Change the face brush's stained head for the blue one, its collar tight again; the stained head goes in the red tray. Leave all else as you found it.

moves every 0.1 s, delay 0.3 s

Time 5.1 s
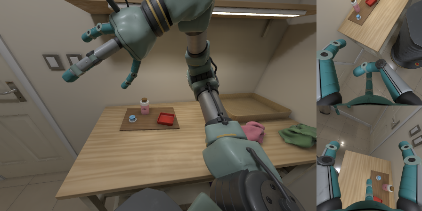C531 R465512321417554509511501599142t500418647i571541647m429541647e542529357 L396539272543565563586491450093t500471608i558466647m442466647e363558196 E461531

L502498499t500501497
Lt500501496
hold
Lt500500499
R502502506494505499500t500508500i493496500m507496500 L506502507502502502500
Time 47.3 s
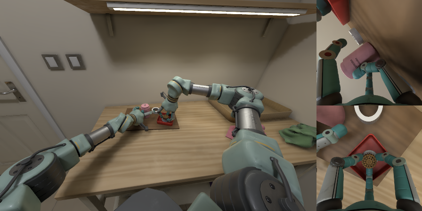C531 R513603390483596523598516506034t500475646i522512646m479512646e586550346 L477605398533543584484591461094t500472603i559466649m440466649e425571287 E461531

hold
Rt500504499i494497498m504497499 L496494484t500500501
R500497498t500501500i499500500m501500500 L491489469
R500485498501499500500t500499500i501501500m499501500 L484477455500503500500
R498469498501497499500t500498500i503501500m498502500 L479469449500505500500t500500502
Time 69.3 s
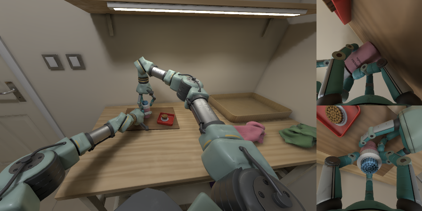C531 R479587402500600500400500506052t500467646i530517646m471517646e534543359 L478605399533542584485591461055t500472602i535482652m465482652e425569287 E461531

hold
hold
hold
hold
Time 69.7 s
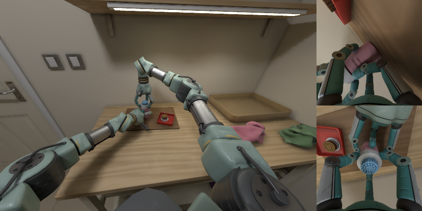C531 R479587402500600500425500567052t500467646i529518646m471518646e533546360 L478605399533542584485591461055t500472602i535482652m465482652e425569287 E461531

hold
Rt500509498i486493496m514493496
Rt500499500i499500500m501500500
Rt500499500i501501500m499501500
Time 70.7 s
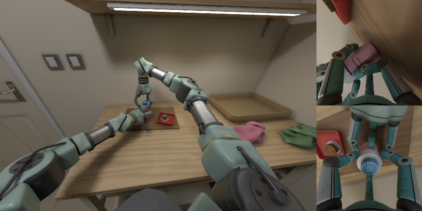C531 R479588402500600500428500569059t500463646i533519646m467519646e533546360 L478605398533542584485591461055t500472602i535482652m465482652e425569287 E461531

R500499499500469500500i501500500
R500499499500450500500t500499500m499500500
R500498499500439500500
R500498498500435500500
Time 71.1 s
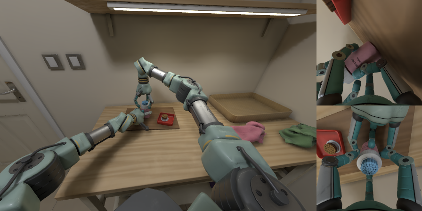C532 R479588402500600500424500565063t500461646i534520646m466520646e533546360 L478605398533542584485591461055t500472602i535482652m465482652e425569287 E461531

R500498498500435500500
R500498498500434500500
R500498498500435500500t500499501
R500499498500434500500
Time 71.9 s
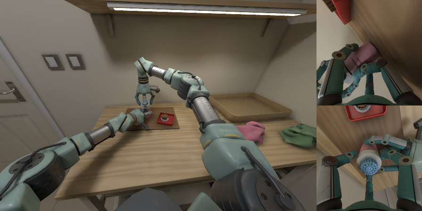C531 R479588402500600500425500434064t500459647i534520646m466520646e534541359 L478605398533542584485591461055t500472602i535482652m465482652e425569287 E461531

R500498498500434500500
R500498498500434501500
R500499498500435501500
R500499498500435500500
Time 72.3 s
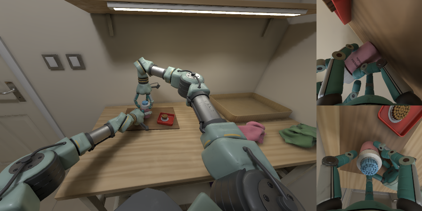C532 R479588402500600500490500401065t500459647i535520646m466520646e534538358 L478605398533542584485591461055t500472602i535482652m465482652e425569287 E461531

R500498498500435500500
R500498498500445500500
R500498498500465500500
hold
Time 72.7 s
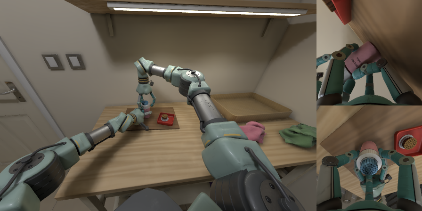C532 R479588402500600500560500420065t500459647i535520646m466520646e534536358 L478605398533542584485591461055t500472602i535482652m465482652e425569287 E461531

hold
R500499499
hold
hold
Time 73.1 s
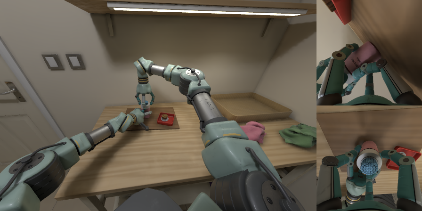C531 R479588402500600500587499450065t500459647i535520646m466520646e534535357 L478605398533542584485591461055t500472602i535482652m465482652e425569287 E461531

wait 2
Rt500505500i496498501m504498501
hold
Rt500505500i496498500m504498500
Rt500505500i495497500m504497500
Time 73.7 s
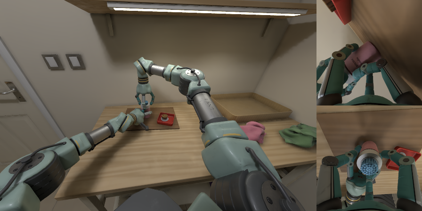C531 R479588402500600500587499450065t500459647i535520646m466520646e534535357 L478605398533542584485591461055t500472602i535482652m465482652e425569287 E461531

Rt500508498i490494497m509494497
Rt500516495i479488492m520488492
Rt500522491i473484487m527484487
Rt500519493i476486490m524486490
R500498498500513500500t500517494i478487491m522488491
R500498498500535500500i479487492m520488492
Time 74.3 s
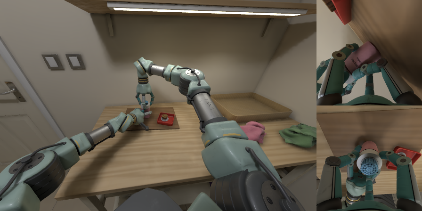C532 R479588402500600500587499450053t500465647i530518647m470517646e534535357 L478605398533542584485591461055t500472602i535482652m465482652e425569287 E461531

R500498498500556500500t500516495i480488492e496510502
R500498498501568500500t500515495m519488492
R501498498500572500500
R500498498500573500500m519489493
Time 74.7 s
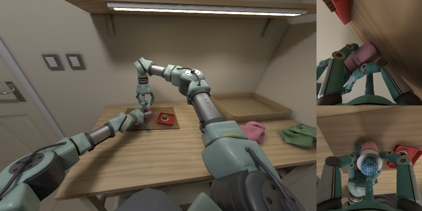C532 R479588402500600500580499440052t500466646i530518646m471517646e534535357 L478605398534542584485591461055t500472602i535482652m465482652e425569287 E461531

R500498498500573500500
R500498498500573500500
R500498498500573500500
R500498498500573500500
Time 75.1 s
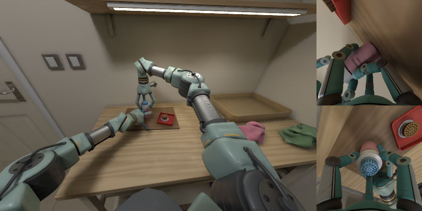C532 R479588402500600500513500401053t500466646i530517646m471517646e534538358 L478605398534542584485591461055t500472602i535482652m465482652e425569287 E461531

R500498497500573500500
R500498497500573500500
R500498497500573500500
R500498498500573500500
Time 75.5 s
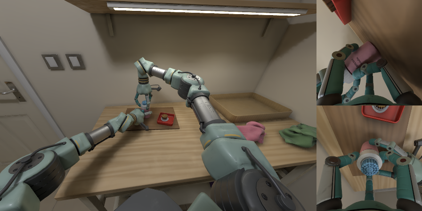C532 R479588402500600500435499424053t500466646i530517646m471517646e534541359 L478605398534542584485591461055t500472602i535482652m465482652e425569287 E461531

R500498498500573500500
R500498498500573500500
R500498498500560500500
R499498498500538500500
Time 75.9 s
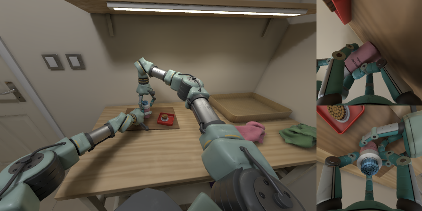C532 R479588402499600500400500497053t500466646i530517646m471517646e534543359 L478605398534542584485591461055t500472602i535482652m466482652e425569287 E461531

R499498498500517500500
hold
hold
hold
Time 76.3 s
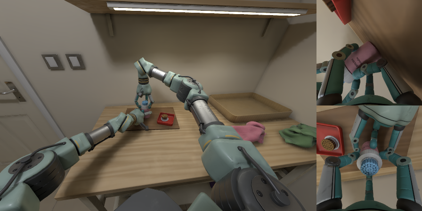C532 R479588402500600500422500563053t500466646i530517646m471517646e534546359 L478605398534542584485591461055t500472602i535482652m465482652e425569287 E461531

Rt500512497i485491495m515492495
Rt500504499i495497499m505497499
Rt500499500i501500500m499500500
R500498498t500498500i502501500m498501500
Rt500497500i503502500m498502500
Rt500497500i503502500m497502500
Rt500497500
Ri502501500
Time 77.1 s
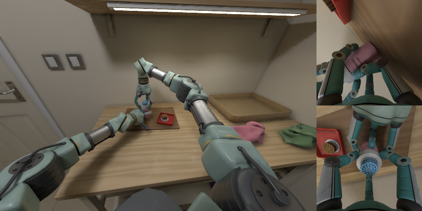C532 R479588402500600500425500566057t500464647i531518647m469518647e534546359 L478605398533542584485591461055t500472602i535482652m465482652e425569287 E461531

R501499499500497500500m499501500
R500499499500478500500
R500498499500457500500
R500498498500440500500
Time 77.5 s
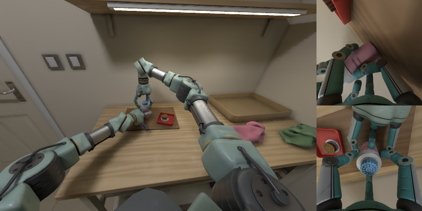C531 R479588402500600500425500566063t500460647i534520647m466520647e534546359 L478605398533542584485591461055t500472602i535482652m465482652e425569287 E461531

R500498498500434500500m499500500
R500499498500432500500e496496499
R500499498500431500500
R500499498500431500500
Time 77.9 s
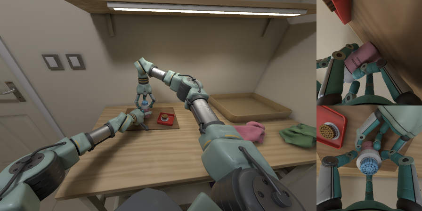C531 R479588402500600500403500525064t500460647i535520647m466520647e534544359 L478605398533542584485591461055t500472602i535482652m465482652e425569287 E461531

R500498499501431500500
R500498499501432500500
R500499499500431500500
R500499498500431500500
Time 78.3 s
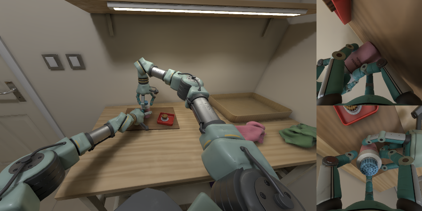C532 R479588402500600499414500449064t500460647i535520647m465520647e534542359 L478605398533542584485591461055t500472602i535482652m465482652e425569287 E461531

R500498498500431500500
R500498498500432500500
R501498498500432500500
R500498498500431500500
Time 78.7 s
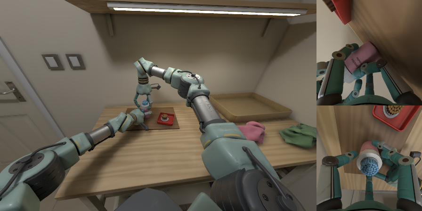C531 R479588402500600500476500403064t500460647i535520647m465520647e534539358 L478605398533542584485591461055t500472602i535482652m465482652e425569287 E461531

R500499498500431500500
R500498498500431500500
R500499499500431500500
R500499499500431500500
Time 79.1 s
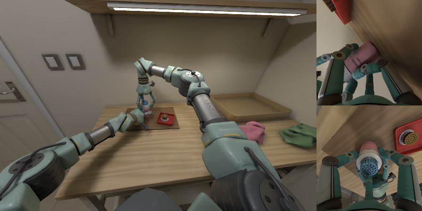C531 R479588402500600500551499414064t500460647i535520647m465520647e534537358 L478605398533542584485591461055t500472602i535482652m465482652e425569287 E461531

R500498499500435501500
R500498498500454501500
R501498498500475500500
R501499498500491500500
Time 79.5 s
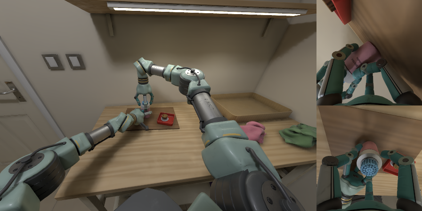C531 R479588402501600500594499467064t500460647i535520647m465520647e534535357 L478605398533542584485591461055t500472602i535482652m465482652e425569287 E461531

hold
hold
hold
Rt500505500i496497500m504498500
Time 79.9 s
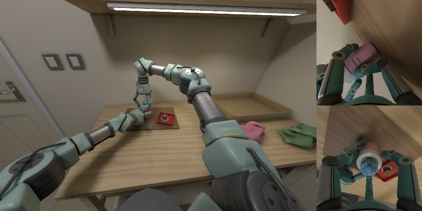C531 R479588402500600500600500507064t500460647i535520647m465520647e534534357 L478605399533542584485591461055t500472602i535482652m465482652e425569287 E461531

hold
Rt500505500i496497500m504498500
Rt500501500i496498500m504498500
Rt500506498i492496498m507496498
Rt500517495i479488492m520489493
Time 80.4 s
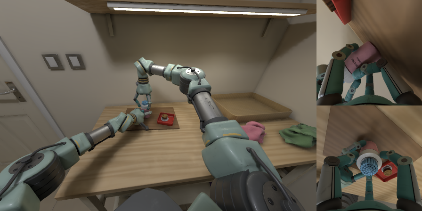C531 R479588402500600500600500508058t500464647i532518647m468518647e534534357 L478605398533542584485591461055t500472602i535482652m465482652e425569287 E461531

Rt500526490i469482484m530483485
hold
R500498498500513500500t500522492i472484487m526485488
R500498498500535500500t500520493i475485489m524486490
R500498498500556500500t500519493i476485489m522487490
R500498498500568500500t500518494i477486490m521487491
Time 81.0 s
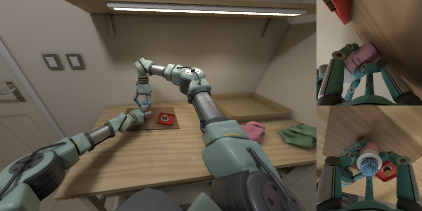C532 R479588402500600500600500507052t500466646i530517646m471517646e534534357 L478605398533542584485591461055t500472602i535482652m465482652e425569287 E461531

R500498498500572500500t500517494i478486490m520488491e497510502
R500498498500573499500i478487491
R500499498500573499500m520488492
R500498498500573499500
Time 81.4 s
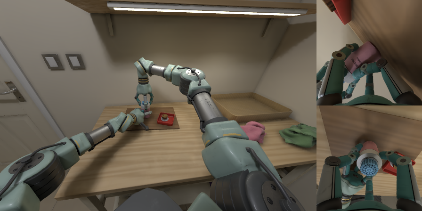C532 R479588402500600500591500459052t500466646i530517646m471517646e534535357 L478605398533542584485591461055t500472602i535482652m465482652e425569287 E461531

R500498498500573500500
R500499498500573500500
R500499498500573500500
R500498498500573500500
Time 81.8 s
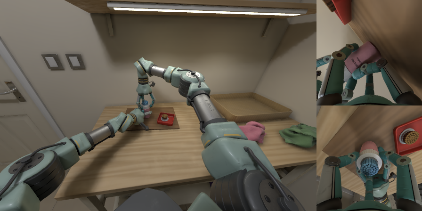C532 R479588402500600500531500405052t500466646i530517646m471517646e534537358 L478605398534542584485591461055t500472602i535482652m466482652e425569287 E461531

R500498498500573500500
R500499498500573500500
R500498498500573500500
R500499498500573500500t500518494i478486490e494512502
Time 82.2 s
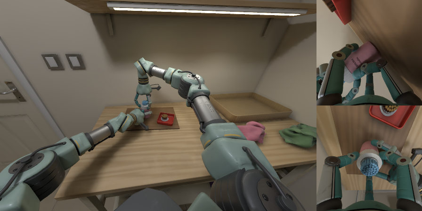C532 R479589402500600500450500413052t500466646i530517646m471517646e534540358 L478605398534542584485591461055t500472602i535482652m466482652e425569287 E461531

R500499498500573500500
R500499498500573500500
R500498498500573500500
R500498498500573500500
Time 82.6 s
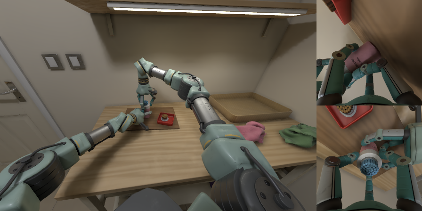C532 R479589402500600500402500479052t500466646i530517646m471517646e534542359 L478605398534542584485591461055t500472602i535482652m465482652e425569287 E461531

R500498498500560500500
R500498498500538500500
hold
hold
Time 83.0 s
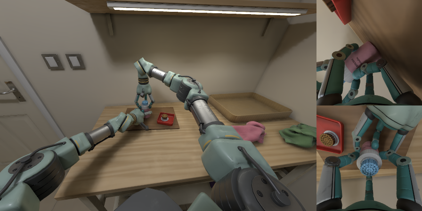C532 R479589402500600500419500558052t500466646i530517646m471517646e534546359 L478604398534542584485591461055t500472602i535482652m466482652e425569287 E461531

L501500497
Rm519486491
Li510494500m490494500
Li520488499m480488499
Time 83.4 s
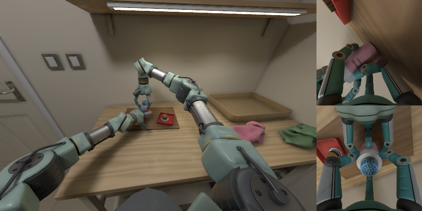C532 R479589402500600500442500582052t500466646i531516646m472518646e533547359 L478604398534542584485591461054t500472602i535483652m465482652e425569287 E461531

hold
R500498498 Li519488497m481489497
Li511492496m489493496
Li506495496m494496496
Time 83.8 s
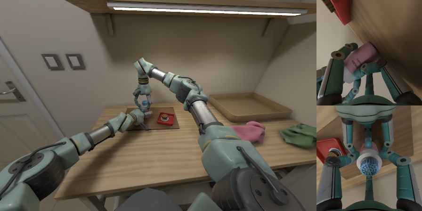C532 R479589402500600500442500582052t500466646i530517646m471516646e533547359 L478605398534543584485591460064t500472602i541479653m459478653e425569287 E461531

Li502498497m498498497
Li500499498m500499498
hold
Lt500500499
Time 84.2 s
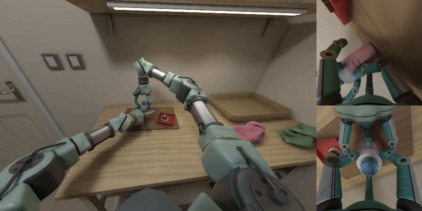C532 R479589402500600500442500582052t500466646i530517646m471516646e533547359 L478605398533543584485590460092t500472602i558468649m442467649e425569287 E461531

Lt500501497
Lt500504500
Lt500504500
Lt500501497
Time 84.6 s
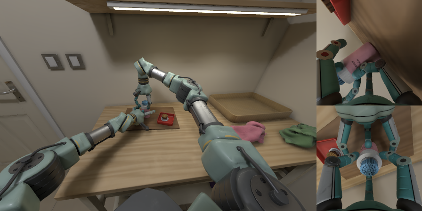C532 R479589402500600500442500582052t500466646i530517646m471516646e534547359 L478605398533543584485590460092t500472602i558467647m442466647e425569287 E461531

Lt500499496
Rt500509497i488492496m511493496 L498497490t500498497
R500497498t500501500i499500500m501500500 L493493477
Rt500498500i501501500m499501500 L487484464501501500500t500499501e460502483
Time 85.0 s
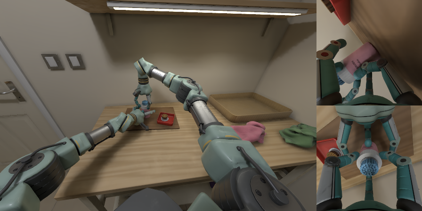C532 R479589402500600500442500582052t500466646i530517646m471516646e534547359 L478605398533543584485590460090t500475600i558467647m442466647e425569287 E461531

R499496498t500498500i502501500m498501500 L483473454501504500500t500499501e450491478
R499489498500498500500t500497500i503501500m497501500 L480461452501506500500t500499502e449477476
R500476498500494500500t500492500i507504500m493504500 L479452455500508500500e453462476
R505462496501490500500t500484500i514508500m486508500e491487498 L479446462500509500500t500499502e460453476
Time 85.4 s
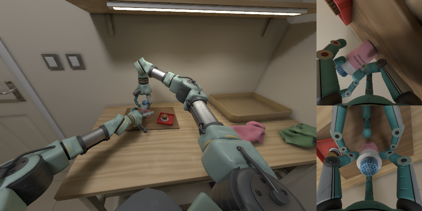C532 R479588402500600500442500582056t500464646i531518647m469517646e533547359 L476603391534542584484591461091t500473598i558467647m442466647e419570284 E461531

R512452493504486501500t500478500i519511500m480512500e510471495 L478442468499509500500e468446477
R524453487508486502500t500481500i517510500m483511500e533471496 L479444475500508500500t500500498e476446478
R537460482513488502500m489507500 L482451480500507500500t500501497e484447481
R547469476516490503500 L488463485500505500500e492457486
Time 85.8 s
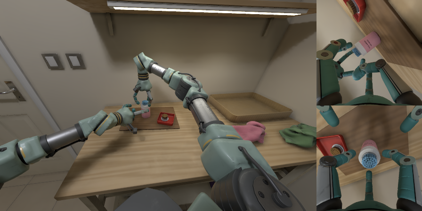C532 R480580402500600500437500577077t500452647i540523647m460522647e533543359 L469587378541542581481591462092t500472601i558467647m442466647e402560276 E461531

R552474474518492503500 L493477491500503500500e497471491
R551476475518492504500
R544479477516493503500
R534484482512495502500 Lt500500501
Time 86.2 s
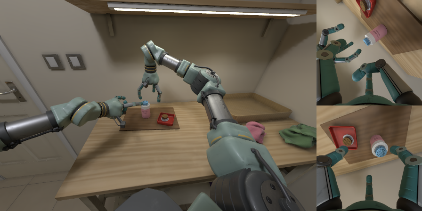C531 R492568397496599515427487567109t500437647i554531647m446531647e548536357 L463573372546542578478591464092t500473598i558467647m442466647e395543269 E461531

R520490488507497501500 L500499498
hold
Lt500499501
Lt500499502
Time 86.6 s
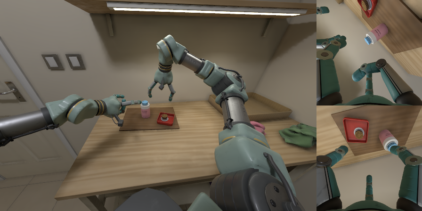C531 R504562391491595531423474558109t500437646i554531647m446531647e569537353 L462571372547542578478591464092t500473598i558467647m442466647e394539268 E461531

hold
hold
Lt500501498
hold
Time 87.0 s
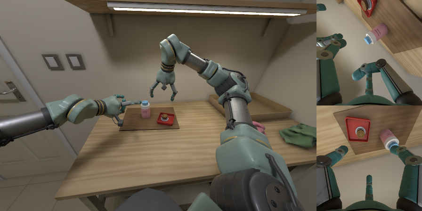C531 R507561390491594533422472556109t500437646i554531647m446531647e572538352 L462571372547542578478591464092t500472600i558467647m442466647e395539268 E461531

L501499498t500501498
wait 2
Lt500517525i480511499m521512499
Lt500552545i487507499m513508499
Lt500579544i497501499m503502499
Lt500571526i514492500m486492500
